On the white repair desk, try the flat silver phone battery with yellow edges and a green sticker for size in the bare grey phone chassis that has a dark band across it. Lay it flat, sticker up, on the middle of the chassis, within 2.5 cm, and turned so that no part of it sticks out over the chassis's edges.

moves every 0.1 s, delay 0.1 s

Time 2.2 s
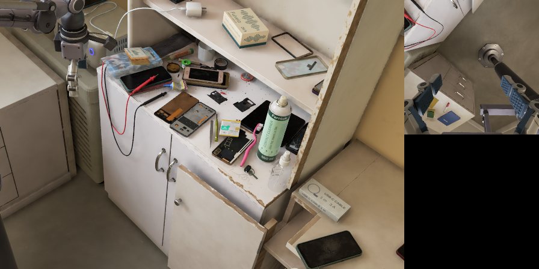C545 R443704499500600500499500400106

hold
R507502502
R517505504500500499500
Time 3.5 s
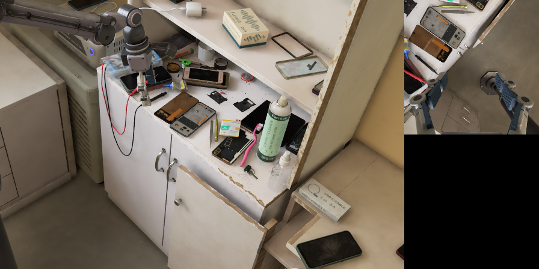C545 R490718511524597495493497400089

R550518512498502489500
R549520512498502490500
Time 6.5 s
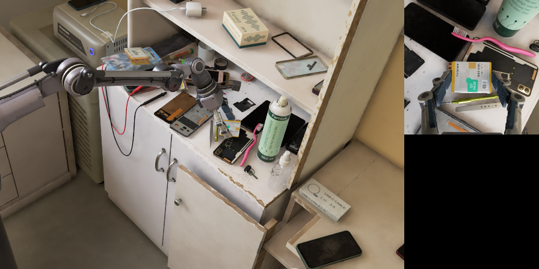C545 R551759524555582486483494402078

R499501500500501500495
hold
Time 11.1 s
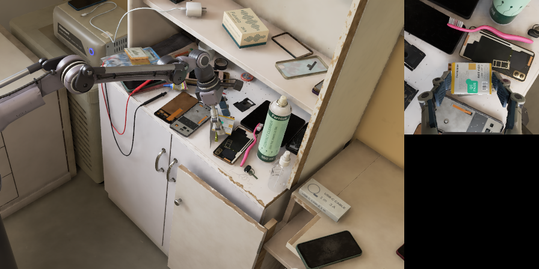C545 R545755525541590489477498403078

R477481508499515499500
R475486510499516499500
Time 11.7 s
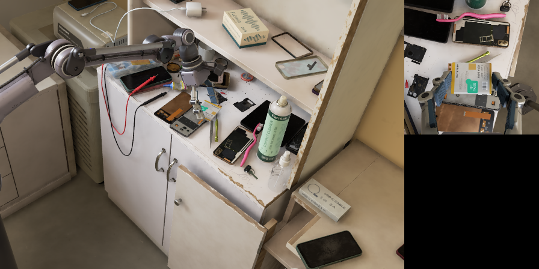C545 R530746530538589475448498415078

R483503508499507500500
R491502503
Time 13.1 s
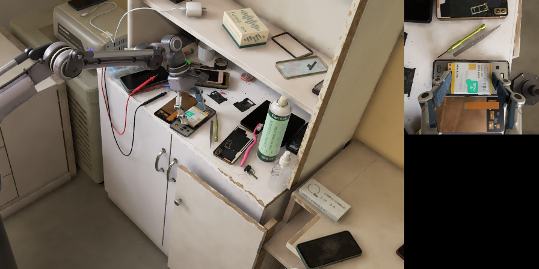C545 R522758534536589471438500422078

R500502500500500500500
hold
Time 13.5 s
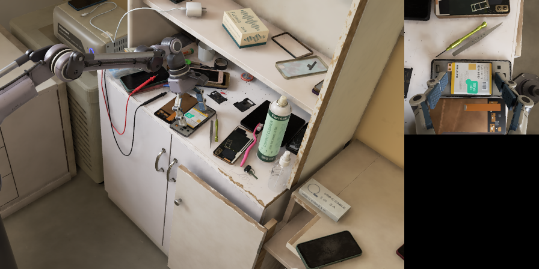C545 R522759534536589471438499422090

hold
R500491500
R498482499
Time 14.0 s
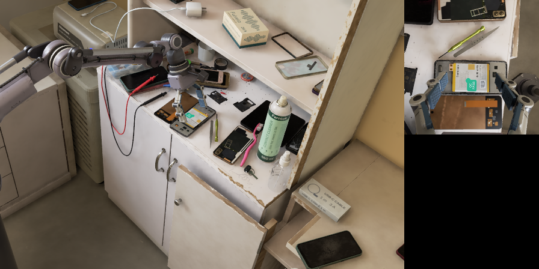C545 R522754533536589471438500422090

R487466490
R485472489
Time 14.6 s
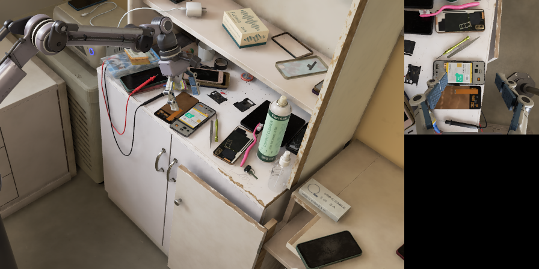C545 R514738527536589471438500421090

R500500500
hold
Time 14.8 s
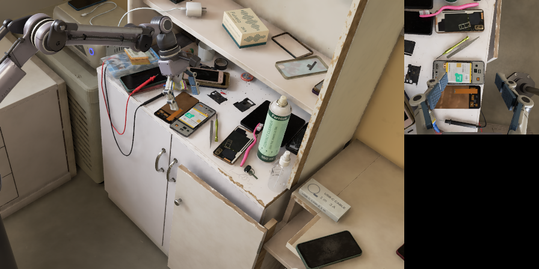C545 R514738528536589471438500421090

hold
hold
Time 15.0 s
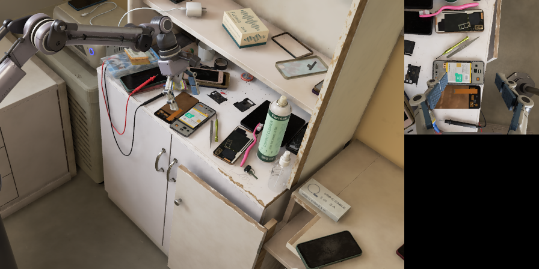C545 R514738527536589471438500422090

hold
hold
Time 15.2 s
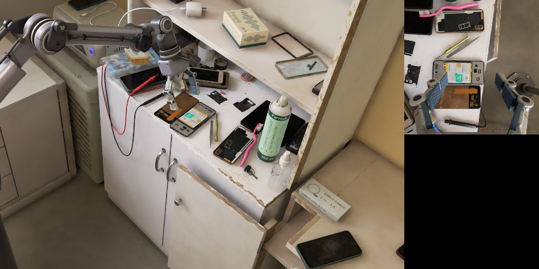C545 R514738527536589471438500422090

hold
hold
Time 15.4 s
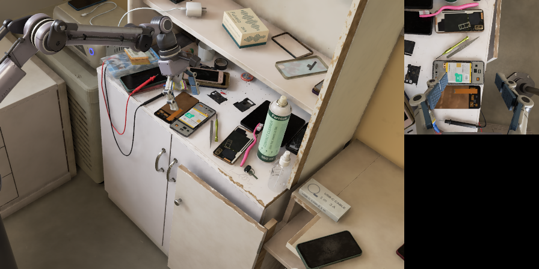C545 R514738527536589471438500422090

done
